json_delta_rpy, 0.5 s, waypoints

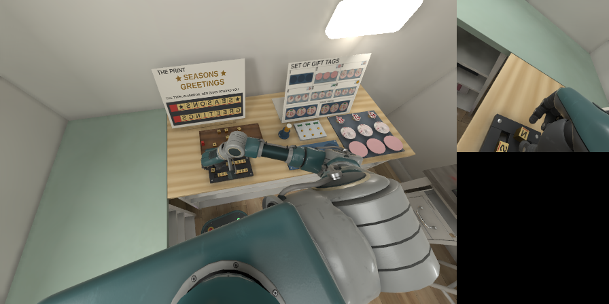R 358 -37 862, -1 -1 -100, 33 94 -1, 17, tips 15 25 124, 15 69 126, 6 44 74, -10 40 66, -22 39 60. Base. Head -20 64. Camera 110 -25 1521, 41 -15 -90, -34 -94 0

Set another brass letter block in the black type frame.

{"arm": {"position": {"x": -0.1, "y": -0.4, "z": -17.6}, "rotation": {"roll": 0.0, "pitch": 0.1, "yaw": 0.0}, "grip": 0.05, "thumb": {"thumb_x": 0.1, "thumb_y": 8.1, "thumb_z": 0.0}, "index": {"index_x": 1.1, "index_y": -11.1, "index_z": 0.1}, "middle": {"middle_x": 0.0, "middle_y": 0.2, "middle_z": 0.1}, "ring": {"ring_x": 0.0, "ring_y": 0.1, "ring_z": 0.1}, "little": {"little_x": 0.3, "little_y": -0.1, "little_z": -0.1}}}
